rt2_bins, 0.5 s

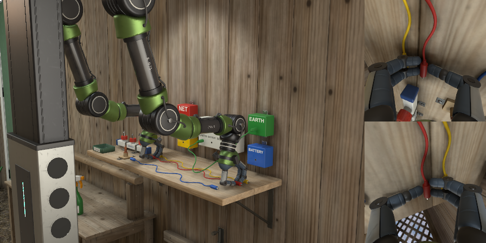R 532 -237 0, 35 -6 -94, 94 1 35, 11, tips 0 -12 125, 12 16 131, -12 16 131. L 529 284 -1, 30 6 -95, -95 -1 -30, 11, tips 0 12 125, 12 -16 131, -12 -16 131. Base. Camera -603 -1251 499, 64 75 -17, 76 -65 -1

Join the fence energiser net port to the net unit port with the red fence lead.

0 128 128 128 128 128 128 216 128 126 131 128 126 128 128 128 128 128 128 128 126 129 128 217 128 129 131 128 130 128 128 129 128 128 128 128
